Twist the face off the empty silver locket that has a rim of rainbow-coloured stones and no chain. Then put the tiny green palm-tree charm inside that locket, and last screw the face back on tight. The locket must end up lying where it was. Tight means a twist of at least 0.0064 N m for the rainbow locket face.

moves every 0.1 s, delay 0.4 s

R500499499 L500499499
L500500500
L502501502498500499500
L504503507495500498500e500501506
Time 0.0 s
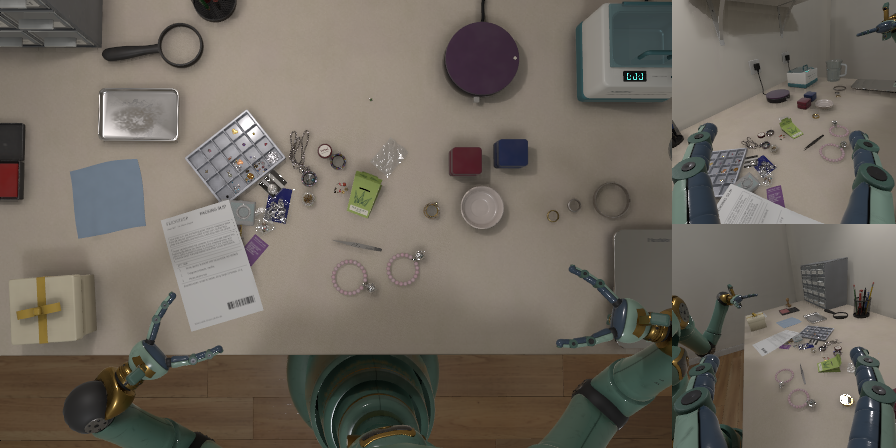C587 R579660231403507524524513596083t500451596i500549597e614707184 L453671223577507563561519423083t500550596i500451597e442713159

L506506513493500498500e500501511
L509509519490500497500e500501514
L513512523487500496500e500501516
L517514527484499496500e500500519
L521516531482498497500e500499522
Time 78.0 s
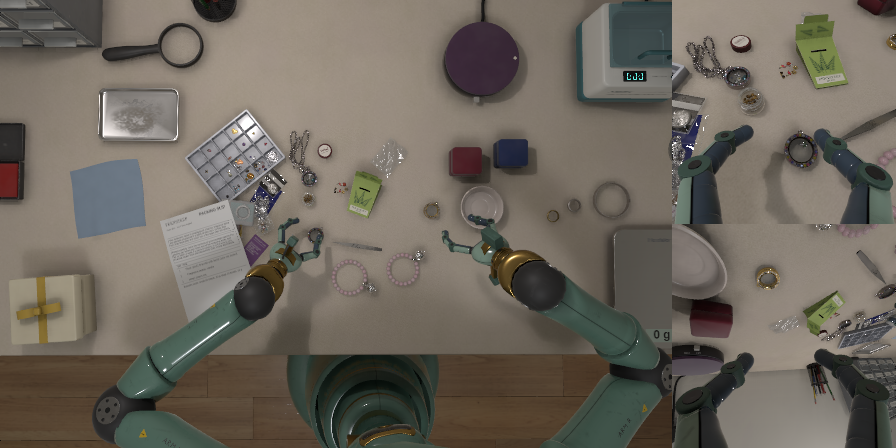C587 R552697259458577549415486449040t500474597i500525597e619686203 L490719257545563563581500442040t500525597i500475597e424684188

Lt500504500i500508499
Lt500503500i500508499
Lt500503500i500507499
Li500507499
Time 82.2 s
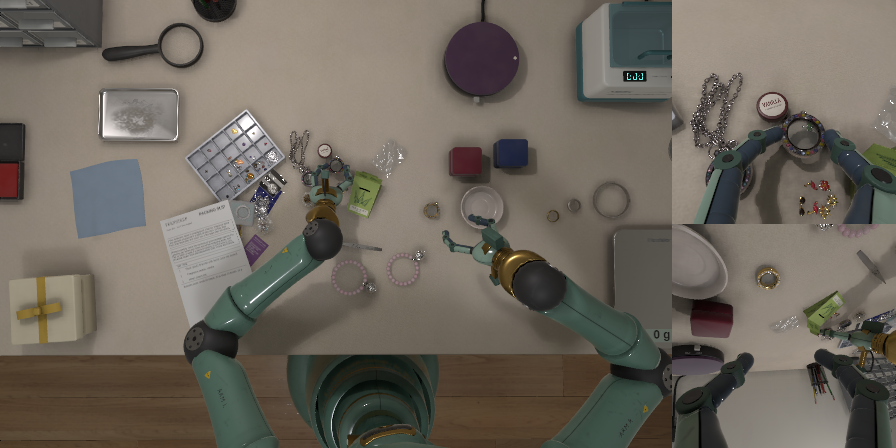C587 R553697259458577549415486449040t500474597i500525597e619685203 L500725288506563577600500493026t500532597i500495597e453702210

hold
hold
Lt500499500i500504498
Lt500507499i500498500
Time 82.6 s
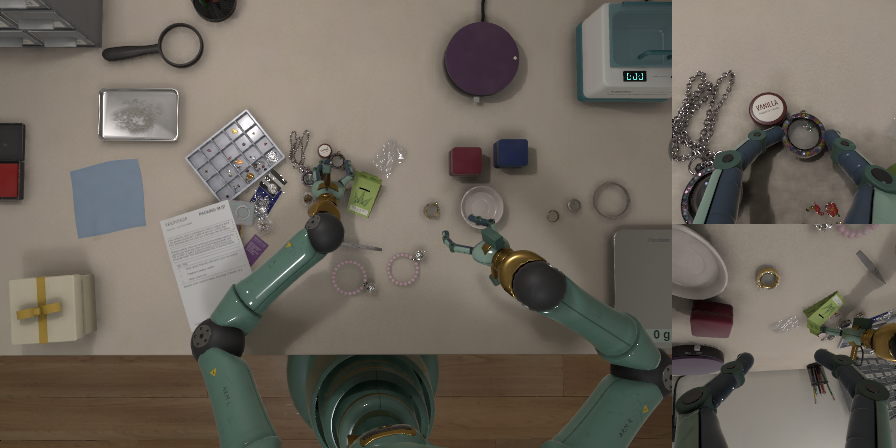C587 R553697259458577549415486449040t500474597i500525597e619685203 L500728290506563578600500493026t500532597i500495597e454702210

Li500497500
Lt500507499i500496501
Lt500503500i500496501
Li500496502
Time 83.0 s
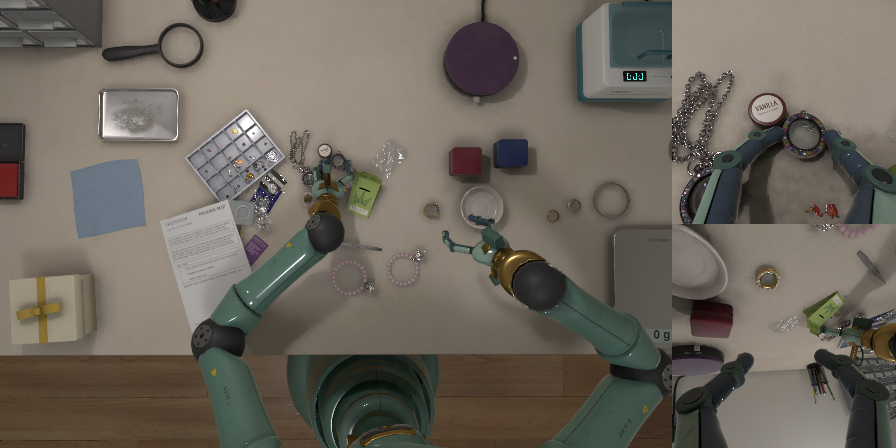C587 R553697259458577549415486449040t500474597i500525597e619685203 L500728290506563578600500493028t500534596i500495597e454702210

Lt500500501i500497502
Li500498502
Li500499502
hold
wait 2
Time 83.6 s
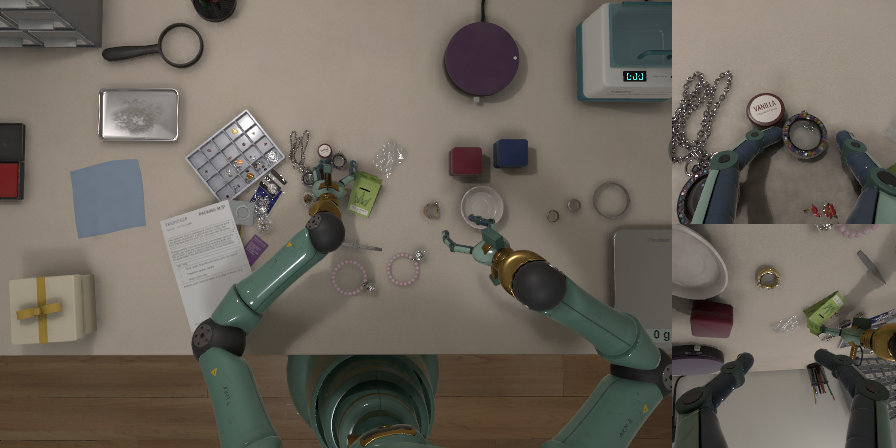C587 R553697259458577549415486449040t500474597i500525597e619685203 L500728290506563578600500493035t500540597i500494597e454703210

L498494494i500497501
L496486489
L494476482t500499500i500499499
L492469477
L485465474i500501499e476486493
L477464474
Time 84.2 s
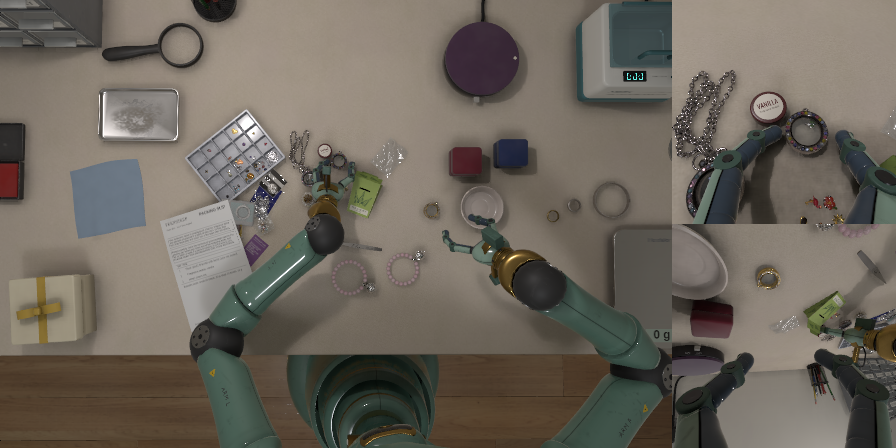C587 R553697259458577549415486449040t500474597i500525597e619685203 L500725288506563577600500493036t500540597i500493598e452702209

L470467476
L467472479
L469477482
L472479485
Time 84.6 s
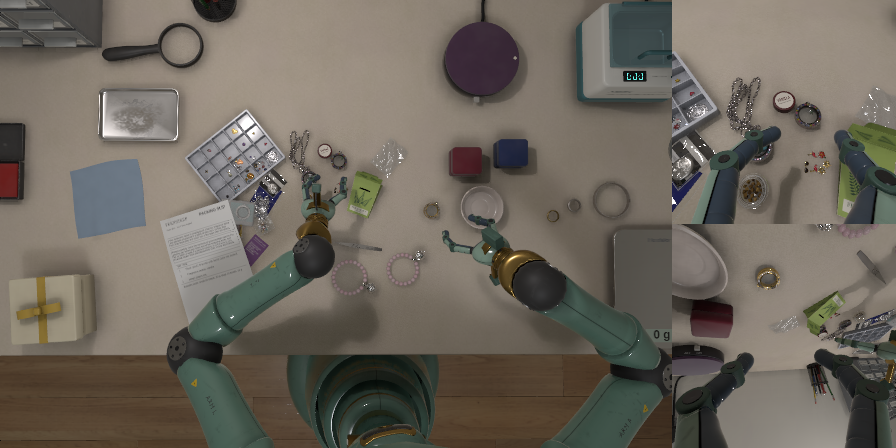C587 R553697259458577549415486449040t500474597i500525597e619685203 L493711277506563578600500492035t500539597i500493597e442697205

L476482487
L480485489
L485488492e487484489
L489491494
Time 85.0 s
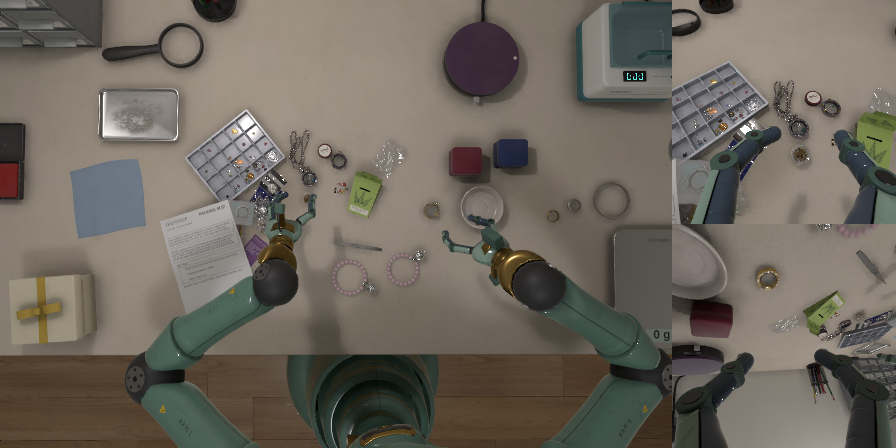C587 R553697259458577549415486449040t500474597i500525597e619685203 L480701270506563577600500492035t500539597i500493597e430689197

L494495496
hold
hold
hold
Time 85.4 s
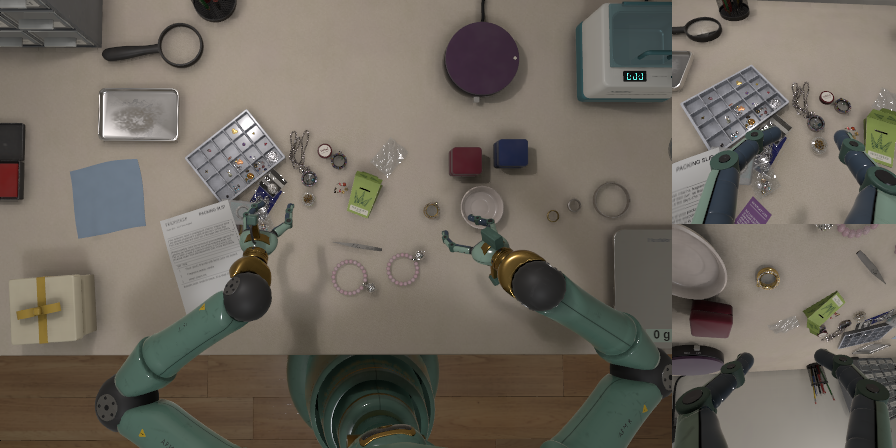C587 R552697259458577549415486449040t500474597i500525597e619685203 L473696266506563577600500492035t500539597i500493597e425682192

L500499499
hold
hold
hold
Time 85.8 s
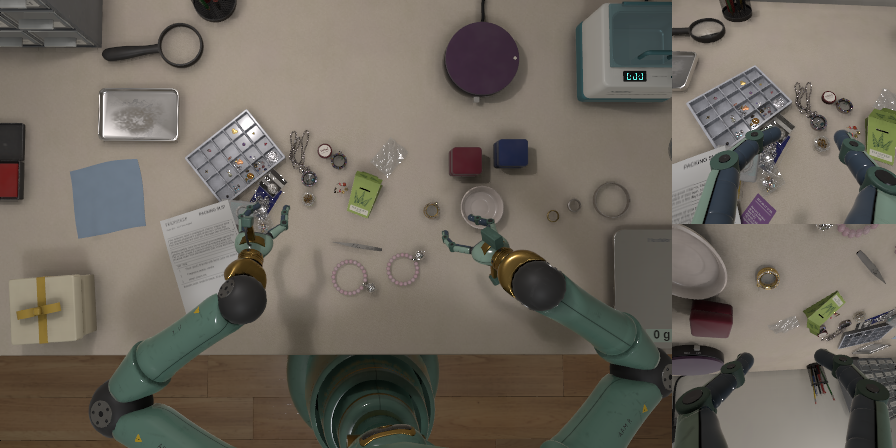C587 R552697259458577549415486449040t500474597i500525597e619685203 L473695266506563577600500493035t500539597i500493597e424681191

hold
hold
hold
hold
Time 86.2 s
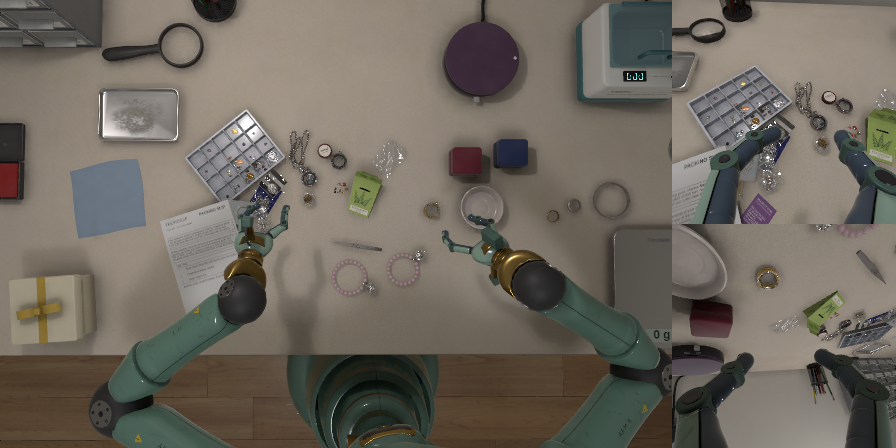C587 R552697259458577549415486449040t500474597i500525597e619685203 L473695266506563577600500493035t500539597i500493597e424681191

done
